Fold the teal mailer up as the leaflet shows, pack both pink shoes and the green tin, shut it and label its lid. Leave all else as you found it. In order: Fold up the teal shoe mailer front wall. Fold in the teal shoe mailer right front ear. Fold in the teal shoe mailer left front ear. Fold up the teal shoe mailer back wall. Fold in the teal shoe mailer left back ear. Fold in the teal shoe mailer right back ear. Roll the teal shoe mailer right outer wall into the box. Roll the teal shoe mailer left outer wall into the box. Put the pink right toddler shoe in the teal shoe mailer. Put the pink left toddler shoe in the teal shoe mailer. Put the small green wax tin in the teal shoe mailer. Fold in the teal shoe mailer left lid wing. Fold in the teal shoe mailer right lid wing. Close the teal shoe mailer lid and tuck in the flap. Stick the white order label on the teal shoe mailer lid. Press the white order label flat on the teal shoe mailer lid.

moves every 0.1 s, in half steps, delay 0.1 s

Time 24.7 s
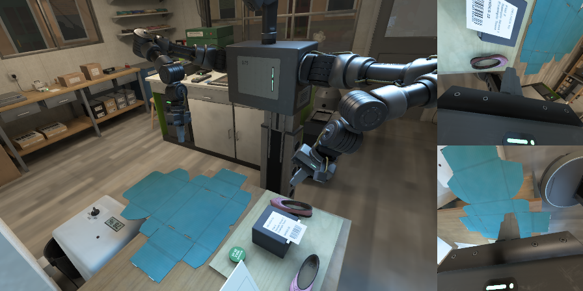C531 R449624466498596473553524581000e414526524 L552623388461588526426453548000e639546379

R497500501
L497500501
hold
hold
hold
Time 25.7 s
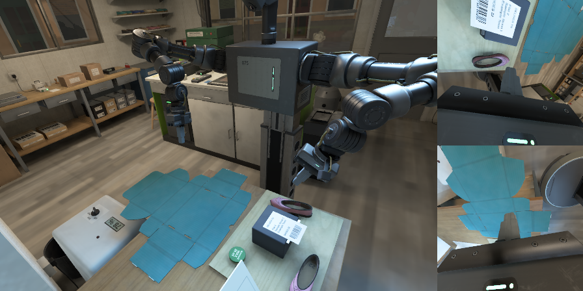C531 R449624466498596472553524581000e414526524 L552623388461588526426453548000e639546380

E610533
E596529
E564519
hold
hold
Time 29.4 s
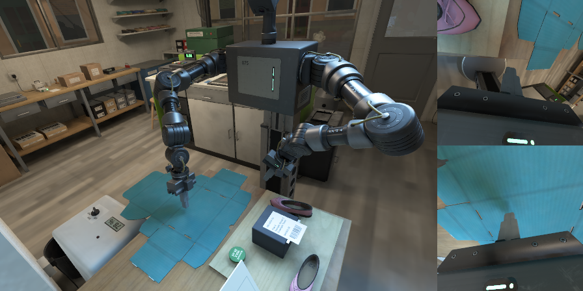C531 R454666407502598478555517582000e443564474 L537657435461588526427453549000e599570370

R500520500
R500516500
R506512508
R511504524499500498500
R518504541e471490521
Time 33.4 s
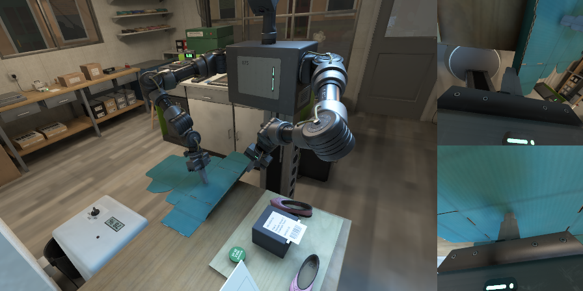C531 R472669448522594472556511582000e419567501 L518658455462588526427453550000e560574378

L450512533e437508532
L457524529e455522527
L467528522e469526523
L478526514e482524517
L488518508
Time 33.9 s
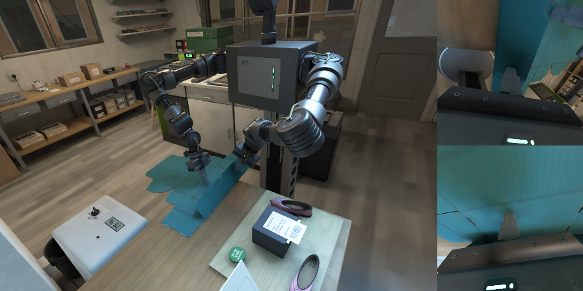C531 R472669448522593472556511582000e419567501 L508662461461588526427453550000e548577384

L498508501
L508496494
L522486486500500500530
L543480474
L561478465501500497540
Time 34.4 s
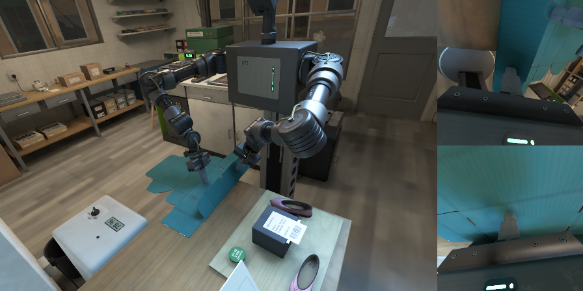C531 R472669448522593472556511582000e419567501 L512660459461588526428453550003e553576381

L571488473497500492500
L573502488490500485500e484474501
L560508501486500478500e418454535
L543506507482500473500e373440562
L535504506480500470500
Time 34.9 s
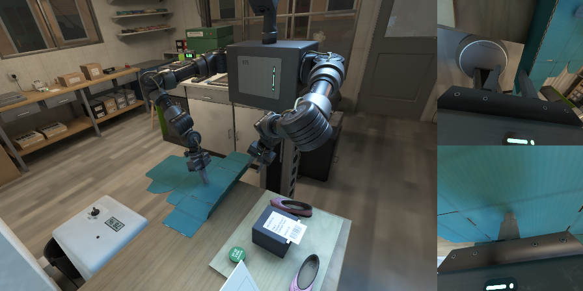C531 R473669448523593472556511582000e419568501 L529659456474595518422468553040e544566385

L531502503480500470500
L531502503479500471500
L529500505481500474500e420476586
L521500503487500480500e456492553
L513500501491500487500e475500531
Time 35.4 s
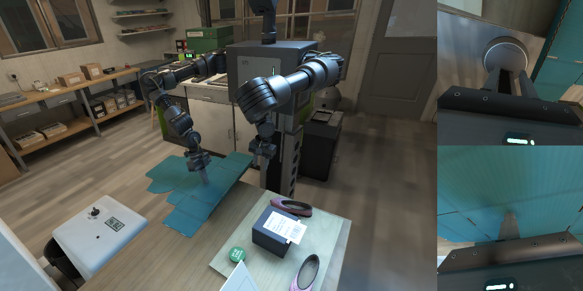C531 R473669448523593472556511582000e419568501 L536659458495600503417495556040e522557404

L506500498e489504512
hold
hold
hold
L502516506500498500500e501530502
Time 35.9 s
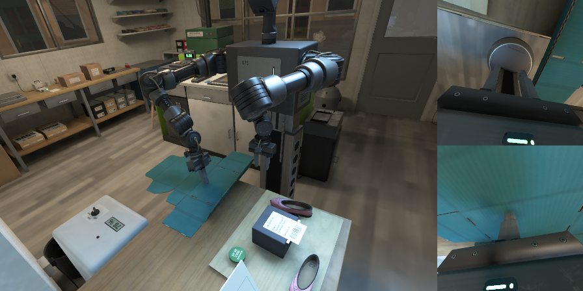C531 R473669448523593472556511582000e419568501 L537659458499600500417500556040e519558408

L501530516500496500539e502560503
L485532529500494500500e501572509
L467524536e492550517
L449514531500498500500
L435504521
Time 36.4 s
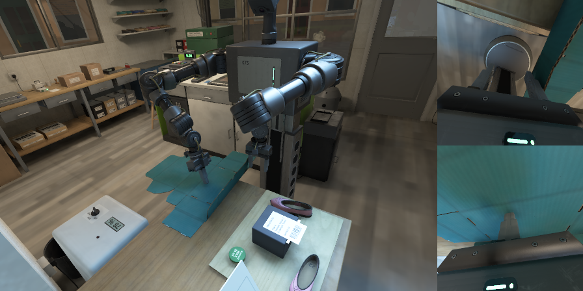C531 R473669448523593472556511582000e419568501 L533665464500600500416500554073e519570410

L429500501
L431500483500500500494
L440500468
L451500458500500500473
L462500453
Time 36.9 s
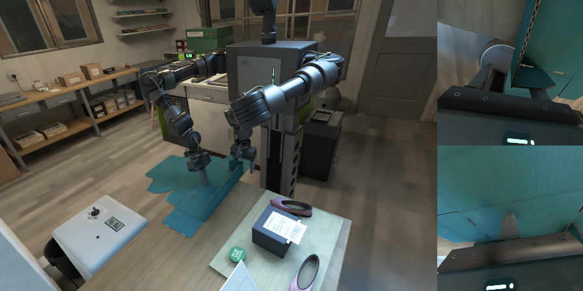C531 R473669448523593472556511582000e419568501 L515666460500600500416500554059e520567408

L470500450500498500460
L478500459501498502462
L486502471
L491502482
L496500493500500500523
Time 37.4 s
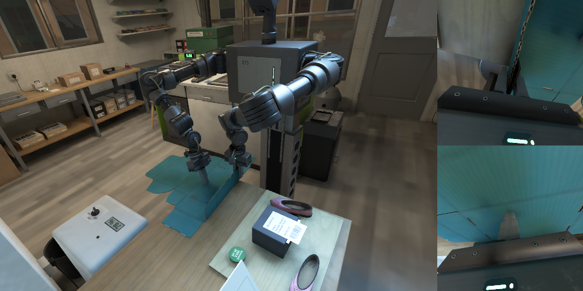C531 R473669448523593472556511582000e419568501 L509666451500600500415500553013e525565401

hold
hold
hold
hold
hold
